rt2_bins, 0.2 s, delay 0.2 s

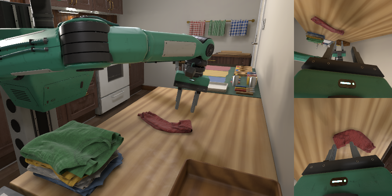R 602 87 93, -16 -4 -99, -95 -26 17, 44. L 527 343 168, 28 -76 -58, 94 35 0, 57. Base. Camera 773 -576 352, -41 85 -32, 90 43 -1

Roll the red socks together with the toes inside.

0 134 133 119 127 133 131 158 128 128 128 128 128 128 124 128 128 128
